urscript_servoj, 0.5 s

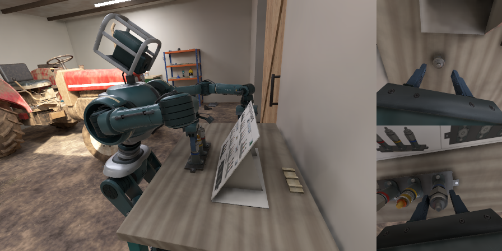R joints 102 16 -99 121 -82 79 -83, 299 -1 103, 0 1 -100, 11 -99 -1, 50. L joints 87 46 -86 82 -92 92 115, 536 278 91, 0 0 -100, -98 18 0, 62. Torso joints 375. Base. Camera 510 -735 495, -28 89 -35, 96 27 -9
servoj([1.7879, 0.2786, -1.7210, 2.1072, -1.4370, 1.3817, -1.4546]) # right
rq_move(140) # right
servoj([1.5213, 0.7987, -1.4961, 1.4252, -1.6140, 1.6024, 2.0152]) # left
rq_move(112) # left
set_torso([0.375])
set_base([0.000, 0.000, 0.0000])

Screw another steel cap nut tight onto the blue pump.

servoj([1.7624, 0.2756, -1.6957, 2.1010, -1.4451, 1.4164, -2.3063]) # right
rq_move(179) # right
servoj([1.5224, 0.7988, -1.4959, 1.4254, -1.6133, 1.6041, 2.0152]) # left
rq_move(111) # left
set_torso([0.374])
set_base([0.000, 0.000, 0.0001])
